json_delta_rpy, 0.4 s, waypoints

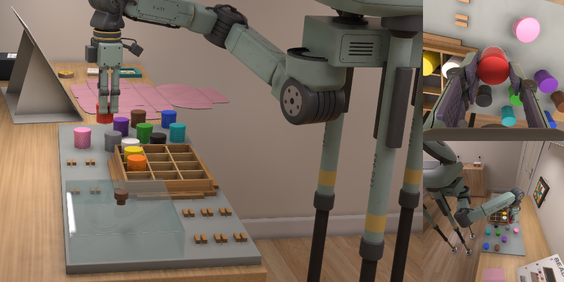R 673 -165 143, 1 -1 -100, 20 -98 1, 40. Base. Camera 816 1448 576, -23 -92 -30, -97 22 6

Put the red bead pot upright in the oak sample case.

{"arm": {"position": {"x": -31.1, "y": 145.3, "z": -0.1}, "rotation": {"roll": 0.5, "pitch": 0.5, "yaw": 16.3}, "grip": 0.01}, "base": {"forward": -0.1, "left": 0.0, "turn_left": 0.0}}
